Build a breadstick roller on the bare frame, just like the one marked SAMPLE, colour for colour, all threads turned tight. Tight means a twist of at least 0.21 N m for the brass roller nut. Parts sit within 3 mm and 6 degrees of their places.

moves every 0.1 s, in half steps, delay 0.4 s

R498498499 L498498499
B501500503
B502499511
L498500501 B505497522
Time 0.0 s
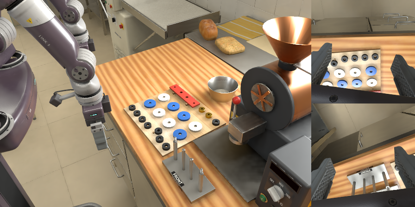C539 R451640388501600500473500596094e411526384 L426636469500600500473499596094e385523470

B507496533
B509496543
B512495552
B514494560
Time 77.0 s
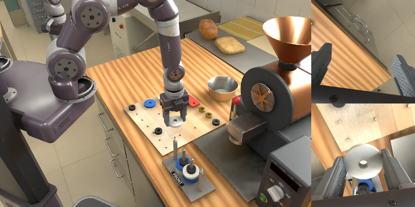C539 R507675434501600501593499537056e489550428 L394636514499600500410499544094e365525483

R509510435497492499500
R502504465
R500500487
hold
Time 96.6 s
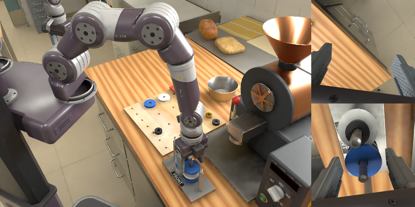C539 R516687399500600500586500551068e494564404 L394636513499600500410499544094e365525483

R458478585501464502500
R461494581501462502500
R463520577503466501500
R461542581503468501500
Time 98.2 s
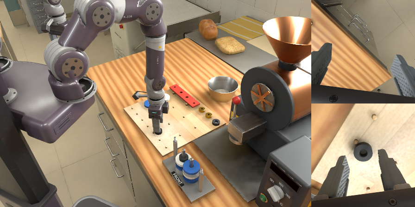C539 R489702459500600500521500598047e486575456 L394636514499600500410499544094e365525483

R496534500
R497528499
R497516499
R496504497
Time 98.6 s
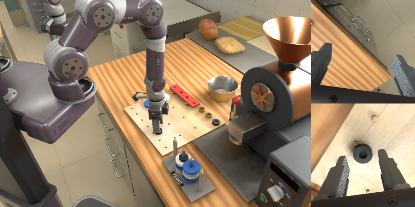C539 R489705459500600500521500598047e486579457 L394636514499600500410499544094e365525483

hold
R497498499500500500460
R499498498500500500460
R499498498500500500464
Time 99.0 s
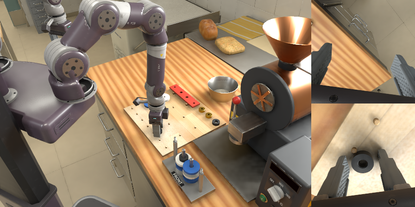C539 R489710459500600500520500598047e487583458 L394636514499600500410499544094e365525483

hold
R497494499
R497474499
R498452496502502499500
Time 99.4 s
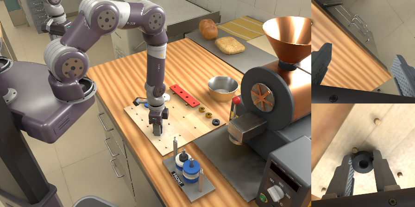C539 R489710459500600500520500598032e487583458 L394636514499600500410499544094e365525483

R506432481500508500500
R516422460500516500500
R524426442500522500500e514430443 Le499500498
R529436429498528501500e512438431
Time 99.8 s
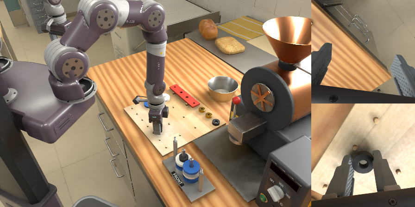C539 R489705459500600500521500598032e486578457 L394636514499600500410499544094e365525483

R533440424498530501500e499446424
R533440424498530501500e489450422
R532440423500530500500e484452425
R534444422500532500500e483458428
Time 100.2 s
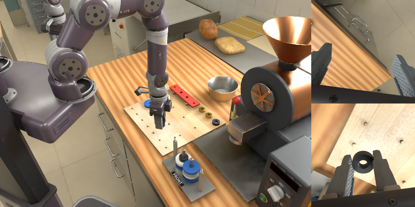C539 R493691449500600501533499594032e487566448 L394636514499600500410499544094e364525483

R535454419498532501500e490470433
R536470416498534501500e497484438
R537486415498536501500
R536496416498536501500
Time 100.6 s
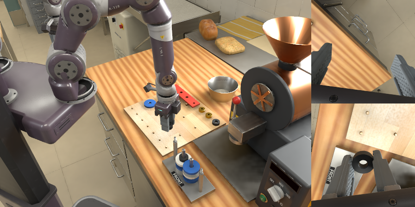C539 R502677431500600501556499583032e485552428 L394636514499600500410499544094e364525483

R537502411497536499500
R536506409497534499500
R531506425499528498500
R522506443499522498500
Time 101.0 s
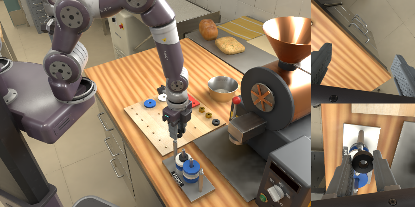C539 R510673413499600501575500566032e485551415 L394636514499600500410499544094e364525483

R511502469497512499500
R503500489
R499498498
hold
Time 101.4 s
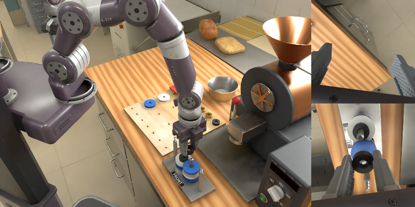C539 R517675397500600501587500549032e488555404 L394636513499600500410499544094e364525483

hold
R498508501
R496516502
R496518502
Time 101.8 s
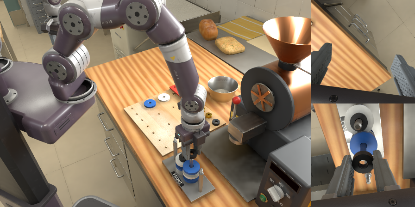C539 R517675395500600500588500547032e488555404 L394636514499600500410499544094e364525483

R498516501
R498516501
R497520499
R497530499
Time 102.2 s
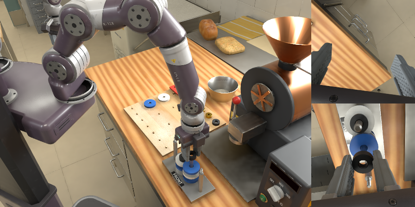C539 R517678396500600500588500547032e489557403 L394636514499600500410499544094e364525483

R497538499
R498532501
R498520501499500498511
hold
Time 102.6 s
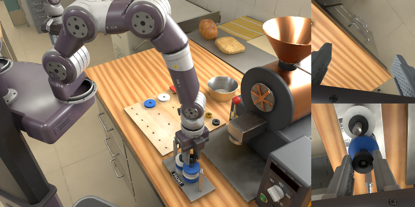C539 R517683396500600500588500547032e491562403 L394636514499600500410499544094e364525483

R496500500
hold
hold
hold
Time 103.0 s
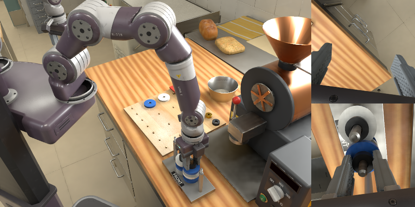C539 R517689396500600500588500547042e493566402 L394636514499600500410499544094e364525483

R499474503
R496450509
R484440535
R473446566
R467462589
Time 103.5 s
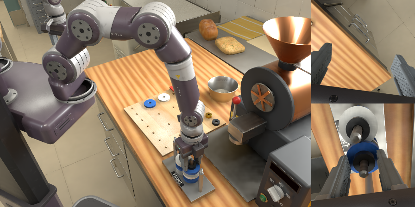C539 R517688396500600500588500547043e492564403 L394636514499600500410499544094e364525483

R466480596
R466494599
R462502601
R462512601
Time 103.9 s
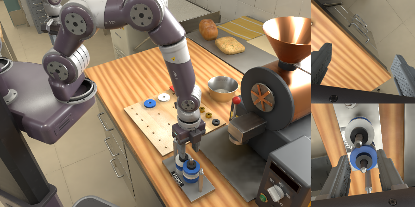C539 R514677406501600499588500547043e488554412 L394636514499600500410499544094e364525483

R461522599503500501529
R463528598
R466530596
R465532597
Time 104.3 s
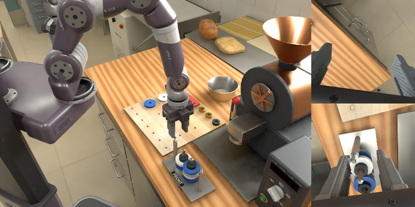C539 R507676427500600499588500547043e486552428 L394636514499600500410499544094e364525483

R465532597
R465530597
R465530597500500500500
R466530599
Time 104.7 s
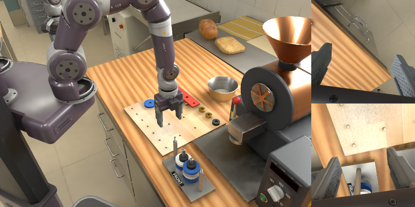C539 R500682448500600500588500547072e484558445 L394636514499600500410499544094e364525483

R463532598502500499500
R463532598
R465532597
R466532594
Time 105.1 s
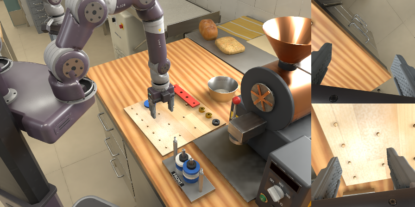C539 R492689469500600499588501547072e479565462 L394636514499600500410499544094e364525483

R467530593
R471526578
R478520557
R487510531
